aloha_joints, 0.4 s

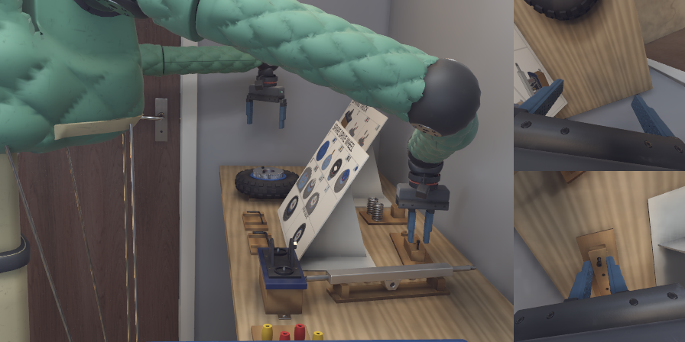R joints 63 50 -90 94 70 -71 -7, 759 -317 61, 0 0 -100, -81 59 0, 24. L joints 52 47 -50 75 63 -92 43, 887 487 182, 0 0 -100, -41 91 0, 110. Torso joints 921. Base. Camera -413 -1347 591, 55 80 -25, 83 -56 3
[0.899, 0.819, -0.877, 1.317, 1.099, -1.599, 0.758, 1.00, 1.097, 0.880, -1.565, 1.644, 1.223, -1.233, -0.116, 0.21, 0.921, 0.000, 0.000, 0.000]

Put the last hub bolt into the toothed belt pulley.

[0.899, 0.818, -0.877, 1.316, 1.099, -1.599, 0.757, 1.00, 1.097, 0.880, -1.565, 1.643, 1.224, -1.234, -0.117, 0.00, 0.921, 0.000, 0.000, 0.000]
